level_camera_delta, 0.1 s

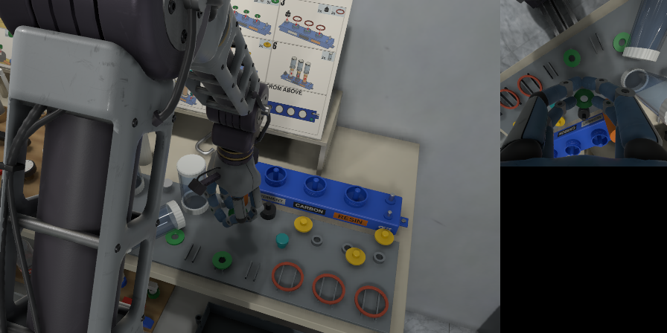R -23 651 507, -5 100 -5, -70 0 72, 0, tips 18 -8 143, 18 5 142, -18 20 147, -18 -19 146. Camera 748, 1 72 70, 100 -2 0

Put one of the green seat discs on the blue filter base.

R543495530500525500512t500494502i500508503m500495498r500505498
